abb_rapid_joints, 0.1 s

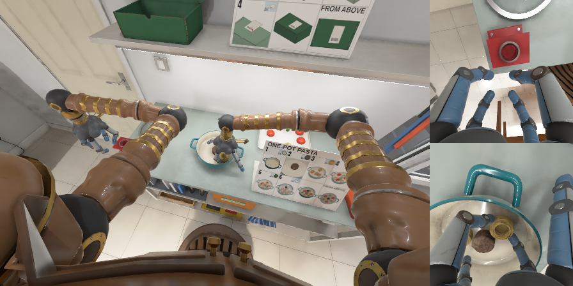R joints 20 78 -111 101 74 -72 -60, 581 30 35, 0 0 -100, -81 58 0, 50, tips 0 -34 179, 138 0 165, 0 36 180, -131 0 169. L joints -6 67 86 108 -69 -101 21, 475 649 170, 0 0 -100, 50 -87 0, 54, tips 0 37 179, 36 0 179, 0 -36 179, -36 0 179. Torso joints 444. Base. Camera 111 13 818, 58 9 -81, 15 -99 0
T_ROB_R: MoveAbsJ [20.4,78.3,-110.7,100.7,73.7,-72.3,-59.5], vmax, fine, tool0;
T_ROB_R: g_MoveTo 50.0;
T_ROB_R: Set_thumb [0.0,-33.7,179.5];
T_ROB_R: Set_index [137.7,-0.2,164.8];
T_ROB_R: Set_middle [0.2,35.9,179.6];
T_ROB_R: Set_ring [-131.4,0.1,168.5];
T_ROB_L: MoveAbsJ [-6.0,67.5,85.6,108.0,-69.4,-100.7,20.9], vmax, fine, tool0;
T_ROB_L: g_MoveTo 53.8;
T_ROB_L: Set_thumb [0.0,36.9,178.7];
T_ROB_L: Set_index [36.3,0.0,178.7];
T_ROB_L: Set_middle [0.0,-36.5,178.7];
T_ROB_L: Set_ring [-36.5,0.0,178.7];
Set_torso [443.7];
Set_base [0.0,0.0,0.0];

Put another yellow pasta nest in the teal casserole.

T_ROB_R: g_MoveTo 53.4;
T_ROB_R: Set_thumb [0.0,-36.2,179.2];
T_ROB_R: Set_index [138.0,-0.2,164.7];
T_ROB_R: Set_middle [0.2,37.6,179.0];
T_ROB_R: Set_ring [-131.5,0.1,168.5];
T_ROB_L: g_MoveTo 54.2;
T_ROB_L: Set_thumb [0.0,36.9,178.4];
T_ROB_L: Set_index [36.6,0.0,178.4];
T_ROB_L: Set_middle [0.0,-36.8,178.4];
T_ROB_L: Set_ring [-36.8,0.0,178.3];
Set_base [-0.1,0.1,0.0];
